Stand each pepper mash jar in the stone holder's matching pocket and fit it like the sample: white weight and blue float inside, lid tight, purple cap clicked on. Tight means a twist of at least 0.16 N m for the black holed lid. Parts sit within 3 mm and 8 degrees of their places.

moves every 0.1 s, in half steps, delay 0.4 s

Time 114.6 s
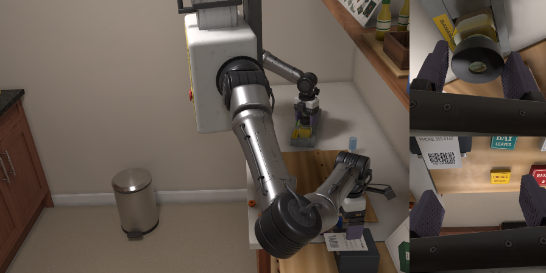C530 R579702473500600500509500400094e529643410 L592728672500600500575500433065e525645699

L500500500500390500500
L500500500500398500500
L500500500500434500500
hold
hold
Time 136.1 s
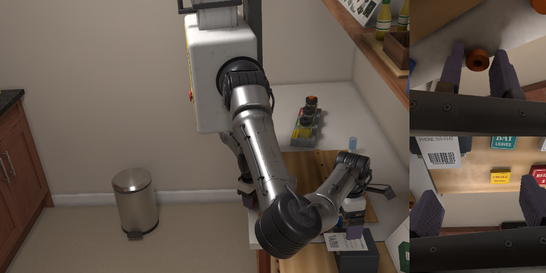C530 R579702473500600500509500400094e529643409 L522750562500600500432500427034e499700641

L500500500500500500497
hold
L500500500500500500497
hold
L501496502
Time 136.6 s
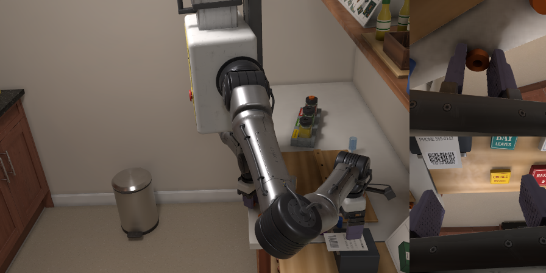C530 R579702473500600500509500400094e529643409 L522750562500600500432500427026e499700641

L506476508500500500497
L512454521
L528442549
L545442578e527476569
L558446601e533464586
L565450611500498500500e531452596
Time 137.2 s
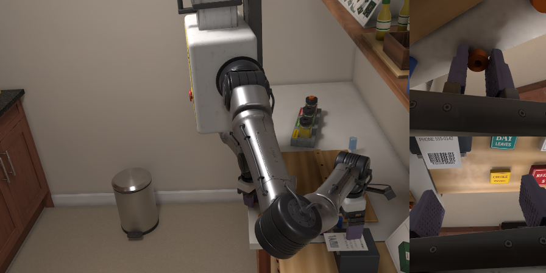C530 R579702473500600500509500400094e529643409 L523749563500600500432500427024e500700641

L564456613
L565458615502496499500
L565462615
L567464614
L569470618500498500500
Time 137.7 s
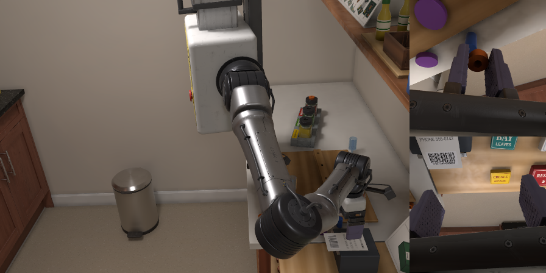C530 R579702473500600500509500400094e529643409 L534734582500600499432500426023e505692659

L569478618
L569482618500498500500
L569484620500498500500
L569484620500498500500
L568484621500498500500
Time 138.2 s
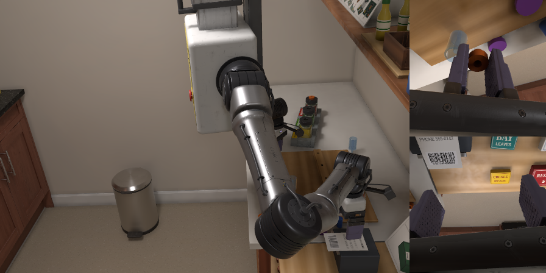C530 R579702473500600500509500400094e529643409 L552724612500600500434500425023e511673683

L569484618502498499500
L569484618502498499500
L569486618500498500500
L568490621500496500500
L568494621
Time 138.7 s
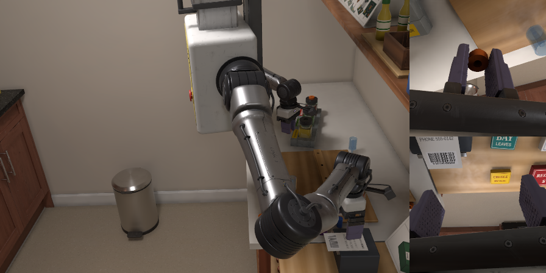C530 R579702473500600500509500400094e529643409 L569720643500600500435500424023e512652697

L566498617
L566500612
L559502603502498499500
L544512576
L527522547
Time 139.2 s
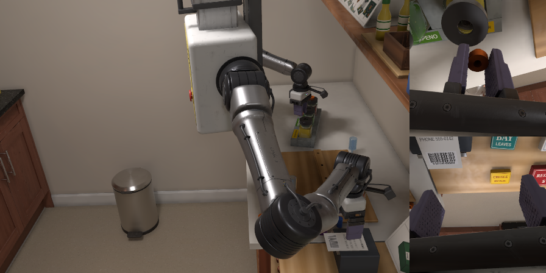C530 R579702473500600500509500400094e529643409 L587717674500600500437500422023e515644701

L511520519
hold
hold
hold
L500504500
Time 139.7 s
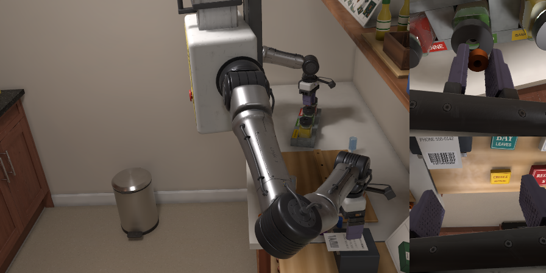C530 R579702473500600500509500400094e529643410 L601719697500600500438500422023e523648698

L499506503
L499510503
L500512500
L500514500498500501500
L500514500
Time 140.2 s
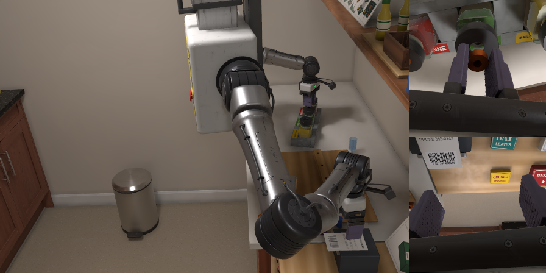C530 R579702473500600500509500400094e529643410 L601720698500600500438501422023e523648698

L500514500
L500514500
L500510500
hold
hold
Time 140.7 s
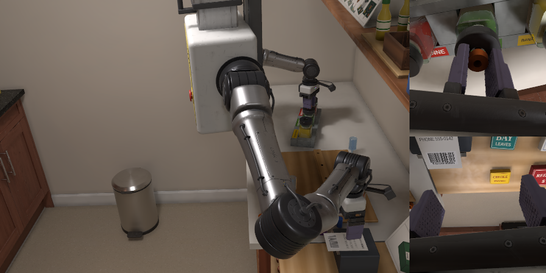C530 R579702473500600500509500400094e529643409 L601723698500600500438500422023e524650697

L499502498500500500520
hold
hold
hold
hold
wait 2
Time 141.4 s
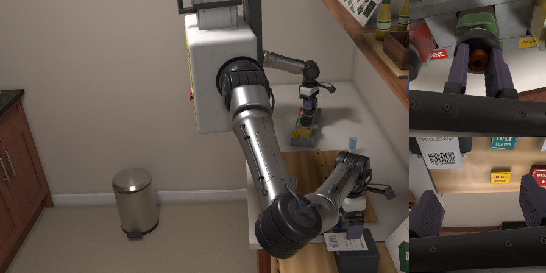C530 R579702473500600500509500400094e529643410 L601725698500600500438500422023e524651696

hold
L500486500
L500464500
L493454486500494500500
L479468457500484500500
L464488422500474500500
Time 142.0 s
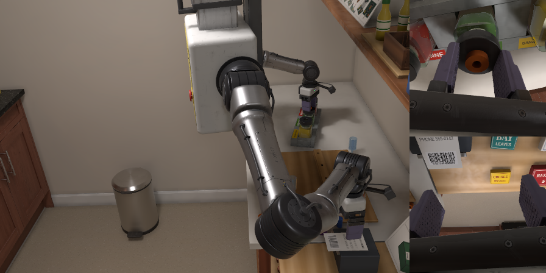C530 R579702473500600500509500400094e529643409 L601725698500600500438500422043e524651696

L454500396500466500500
L449506382500462500500
L446510380500462500500
L445510378498460501500
L445512378498460501500
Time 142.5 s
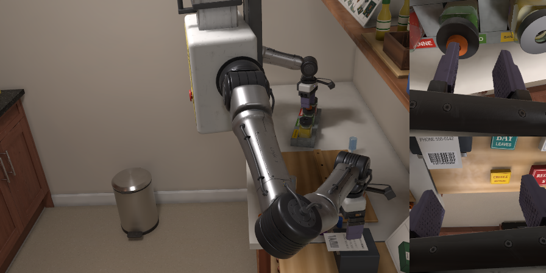C530 R579702473500600500509500400094e529643410 L597718689500600500446500416043e520646699

L448514379498464501500
L446516380498468501500
L446518380500478500500
L446518380500488500500
L447518377
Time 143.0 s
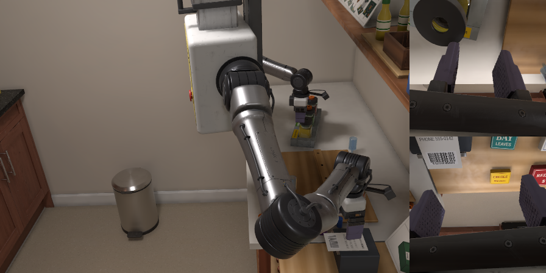C530 R579702473500600500509500400094e529643410 L583720659500600500478500402043e514651698

L448518379
L447518381e506572435
L446518380
L446518380
L446518380
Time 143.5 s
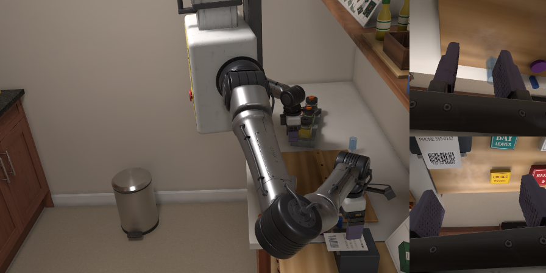C530 R579702473500600500509500400094e529643410 L569724627500600500495500400043e514668687

L446518380
L447518381
L446518380
L446518380e492544397
L446518380e491536395
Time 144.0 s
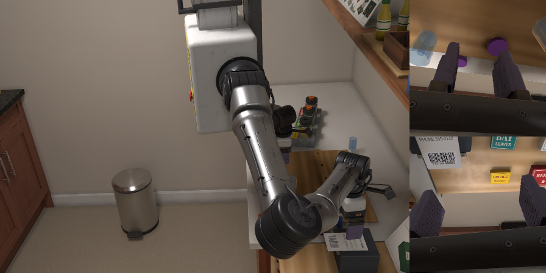C530 R579702473500600500509500400094e529643410 L555729596500600500495500400043e514687667

L448518381e489530394
L449524387
L454534402
L467542427
L476542451
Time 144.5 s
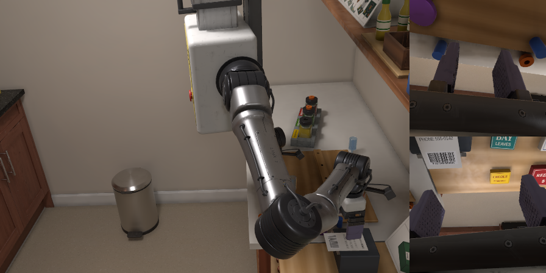C530 R579702473500600500509500400094e529643410 L541734565500600500495500400043e511700640

L488532475
L496516491
hold
hold
L500512504
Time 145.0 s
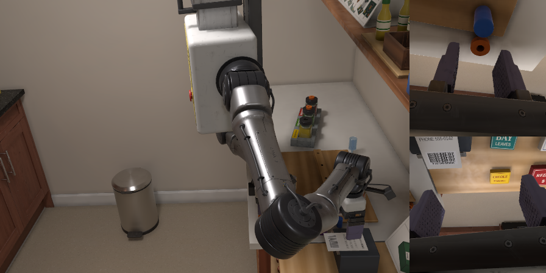C530 R579702473500600500509500400094e529643410 L530742542500600500495500400043e507704620

L499524507
L499528507
L499524503500500500497
L500516500
hold
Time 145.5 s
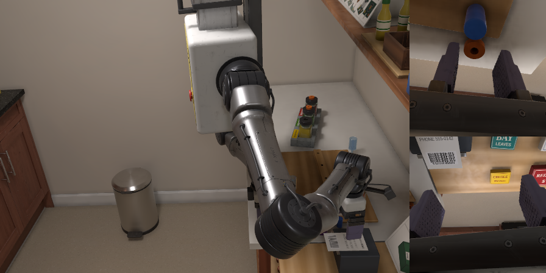C530 R579702473500600500509500400094e529643409 L530745541500600500495500400043e506704620

hold
L500498500500500500497
hold
L500500500500500500497
hold
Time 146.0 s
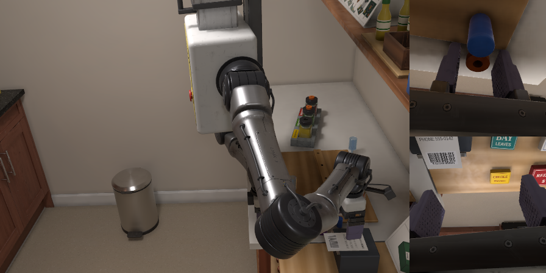C530 R579702473500600500509500400094e529643409 L530750542500600500495500400040e506704620

L500500500500500500497
hold
L500500500500500500497
hold
L500500500500500500497
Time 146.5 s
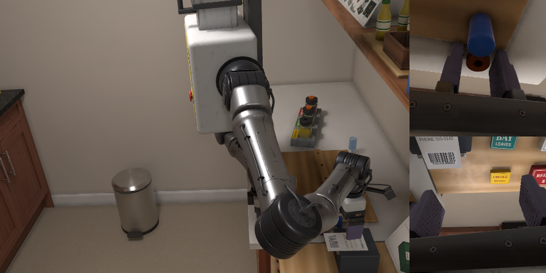C530 R579702473500600500509500400094e529643409 L530750542500600500495500400034e506704620

hold
L500500500500500500497
hold
L500496500
L500476500500500500497e510500502
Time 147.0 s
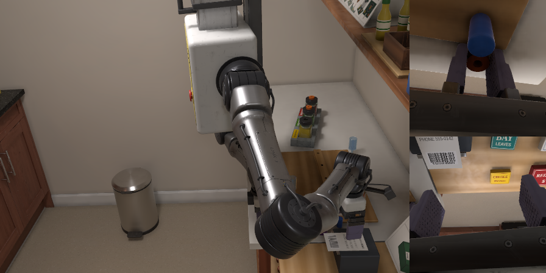C530 R579702473500600500509500400094e529643409 L530750542500600500495500400026e506704620

L502452504
L513432522500502500500
L523428547
L539446581
L549470605
L556482620501502502500e525474606
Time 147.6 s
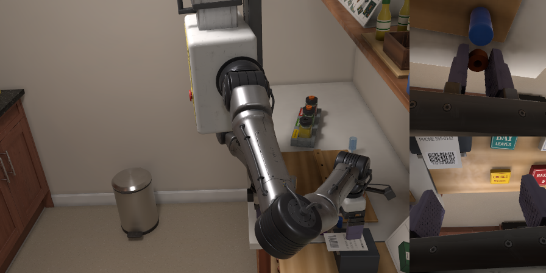C530 R579702473500600500509500400094e529643409 L530745542500600500495500400023e507704621

L558482619500504500500
L560480618502504499500
L555482618
L556482620500502500500
L558480619500502500500
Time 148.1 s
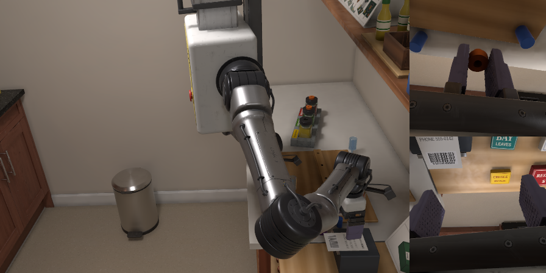C530 R579702473500600500509500400094e529643409 L539733563500600500494500400023e511701639

L558480619e513432596
L557482617500502500500
L556482620500504500500
L556482620
L557480617502502499500
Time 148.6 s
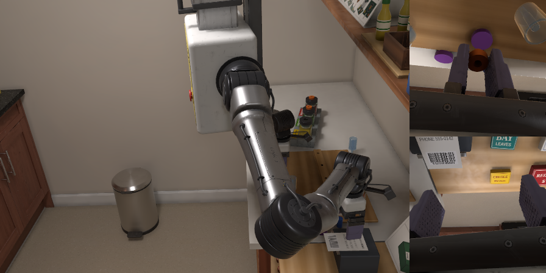C530 R579702473500600500509500400094e529643409 L555728594500600500491500400023e515688665

L557480617502502499500
L555480618
L556480620500502500500
L558482619
L556482615500502500500
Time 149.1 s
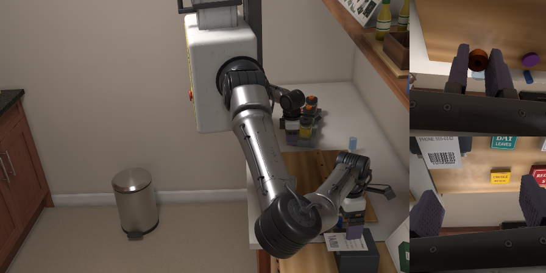C530 R579702473500600500509500400094e529643410 L569723625500600500489500401023e516669686

L554486611
L547492602502502499500
L536508574
L521520543500502500500
L509518518
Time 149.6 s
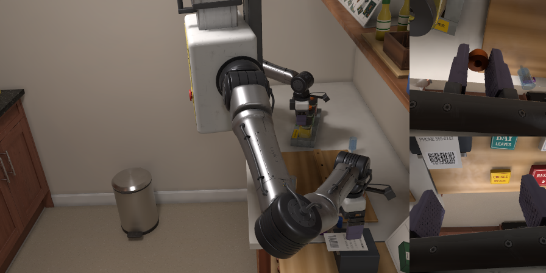C530 R579702473500600500509500400094e529643410 L584718655500600500487500401023e516653696

hold
L498502501502500499500
hold
L499500498
hold
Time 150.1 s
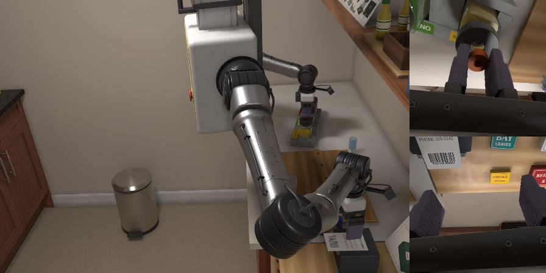C530 R579702473500600500509500400094e529643410 L592720672500600500486500401023e518651697

L499502498
L499506498
L499510498
L500512500
L498514501
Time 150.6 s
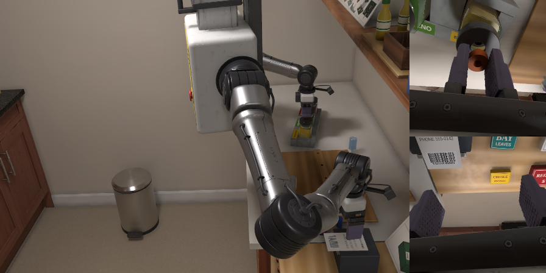C530 R579702473500600500509500400094e529643410 L592720672500600500486500401023e518651697

L498514501
L500514500
L500514500
L500510500
L500504500
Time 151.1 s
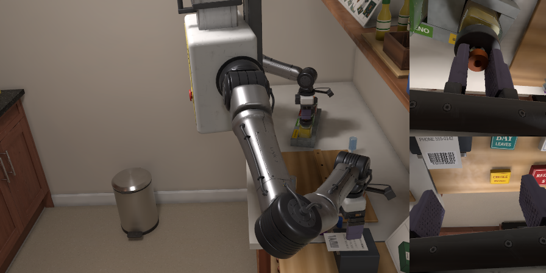C530 R579702473500600500509500400094e529643410 L592723672500600500486500401023e518652697

hold
hold
L500502500500500500520
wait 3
L500502500
hold
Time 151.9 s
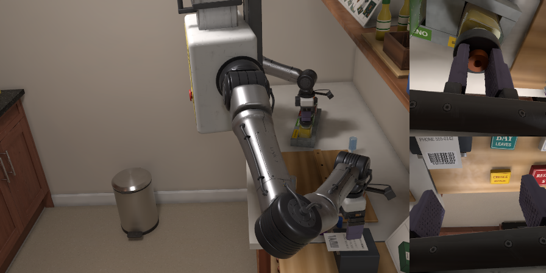C530 R579702473500600500509500400094e529643410 L592725672500600500486500401023e518653696

hold
hold
L500486500
L500462500
L517454489500500500507
L547468468500498500500
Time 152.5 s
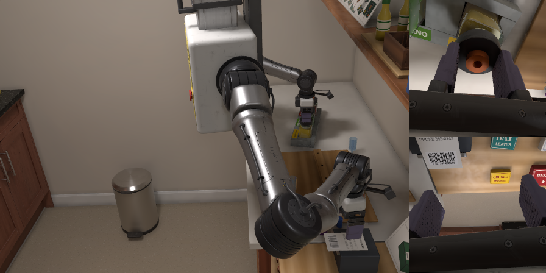C530 R579702473500600500509500400094e529643410 L592725672500600500486500401043e518653696

L577496444498496501500
L597518430500494500500
L605532424500492500500
L609538422500492500500
L608540425500494500500
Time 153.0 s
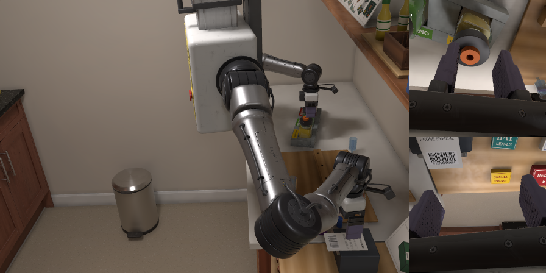C530 R579702473500600500509500400094e529643410 L598718668500600500487500401043e521653696

L603538428502494499500
L586534438
L561528457501496497500
L533520477
L514510491
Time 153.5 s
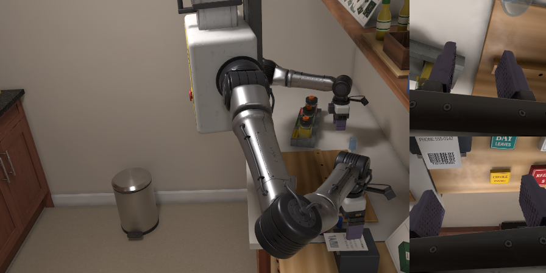C530 R579702473500600500509500400094e529643410 L625726648499600499492499400050e546668676

L504502498500500500500
hold
hold
L497516504
L494530505
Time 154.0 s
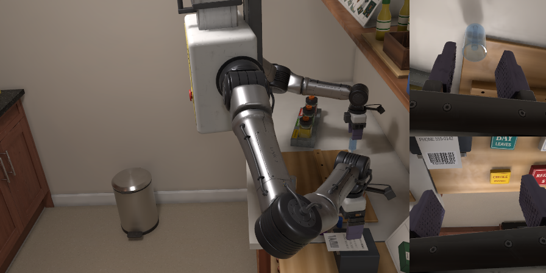C530 R579702473500600500509500400094e529643410 L637732640500600500495500400050e559671662

L493542504
L498542501
L500540500
L500532500500500500495
L498518501
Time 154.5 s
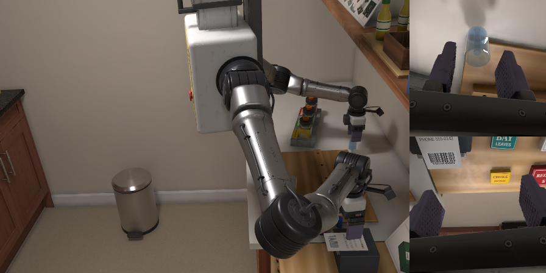C530 R579702473500600500509500400094e529643410 L636735641500600500495500400050e559672661

hold
L500500500500500500495
L500500500500500500495
L502500499500500500495
L500498500500500500495
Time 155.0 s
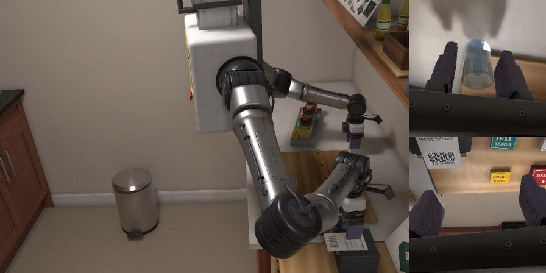C530 R579702473500600500509500400094e529643410 L636743641500600500495500400045e559674658

L500500500500500500495
L500500500500500500495
L500500500500500500495
hold
hold
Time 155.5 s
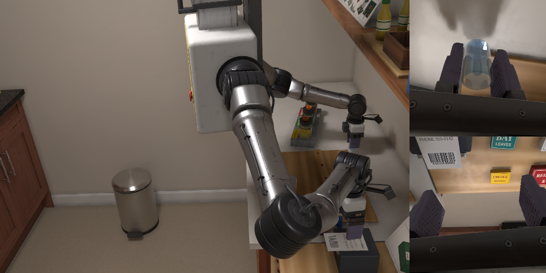C530 R579702473500600500509500400094e529643410 L636743641500600500495500400032e559674658

L501496502500500500495
L500476504
L496456511
L488446535e483478546
L481450561500498500500e475474559
L472454589
L465458606500496500500
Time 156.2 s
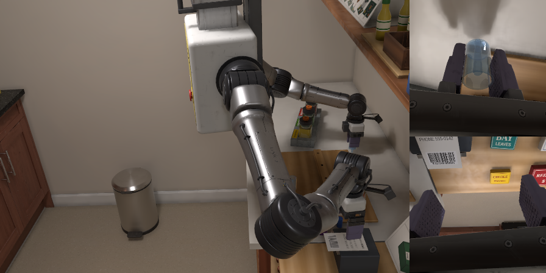C530 R579702473500600500509500400094e529643410 L636741641500600500495500400031e559674659

L463460616
L462460619500496500500
L462458619
L462458619500496500500
L464458618
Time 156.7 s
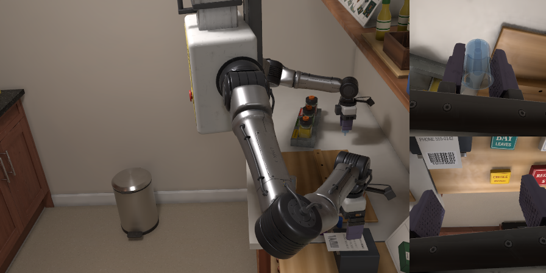C530 R579702473500600500509500400094e529643409 L630729658500600500496500400031e551667673

L463460616500496500500
L461458617501496502500
L463458616
L466462612500498500500
L467472601500496500500
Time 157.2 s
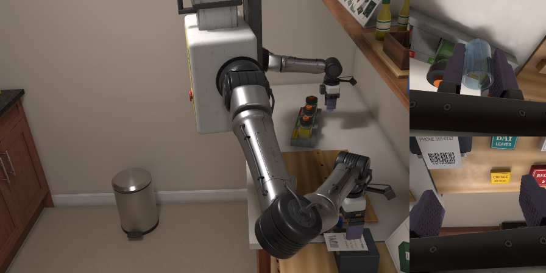C530 R579702473500600500509500400094e529643409 L621718689500600500499500400031e540658687

L476496574
L486514545
L495518518
hold
hold
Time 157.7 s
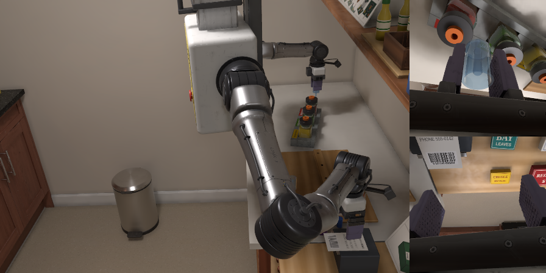C530 R579702473500600500509500400094e529643409 L611708718500600499502499400031e534649695

hold
L500502500
L498506501
L500510500
L500514500
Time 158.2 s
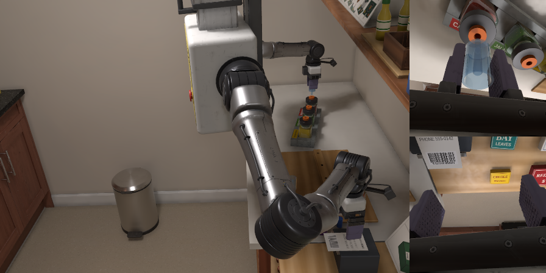C530 R579702473500600500509500400094e529643409 L610711724500600500503500400030e535649694

L500516500
L498518501
L500518500
L500520500
L500520500
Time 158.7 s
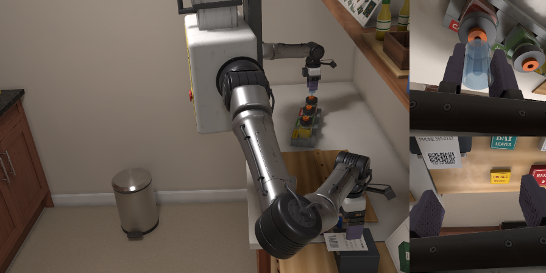C530 R579702473500600500509500400094e529643409 L610713724500600500503500400030e536649694

L500518500502500499500
L500510500
hold
hold
L500502500500500500519
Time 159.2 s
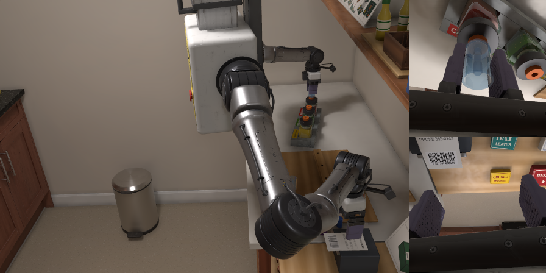C530 R579702473500600500509500400094e529643409 L609718724500600500503500400030e537652692

hold
hold
hold
hold
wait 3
L500486500
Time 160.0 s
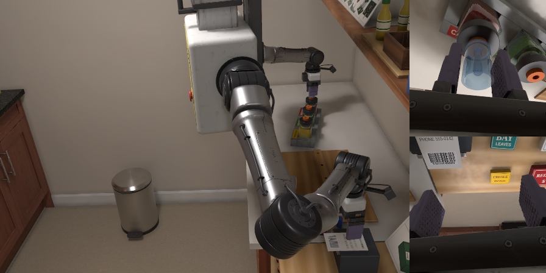C530 R579702473500600500509500400094e529643409 L609719724500600500503500400042e537652692

L500464500
L496444495
L491438486e470466526
L482450469
L472472447
L458494423498502501500
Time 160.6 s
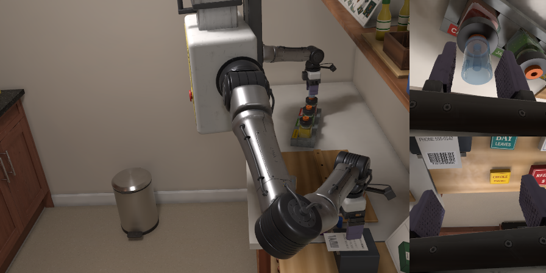C530 R579702473500600500509500400094e529643409 L609715724500600500503500400049e536651693

L446510404
L441518393498502501500
L437526388498502501500
L436528387
L435530385498504501500
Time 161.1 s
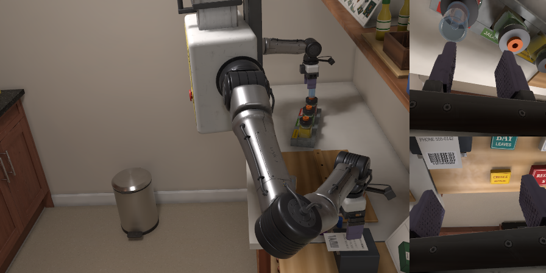C530 R579702473500600500509500400094e529643410 L604705714500600501502501400049e525644699

L437530384
L438530386
L437530384497502499500
L435530385
L436530387500504500500
